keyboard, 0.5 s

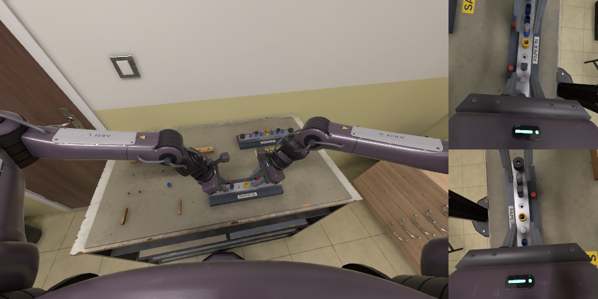R 117 531 287, -49 87 -9, -17 0 99, 26. L 1 530 266, 49 87 9, 17 0 -98, 26. Base. Head -2 50. Camera 624, 0 77 64, 100 0 0

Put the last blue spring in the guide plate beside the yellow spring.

R> a4 r11 s1 L> a28 r24 w18 q2
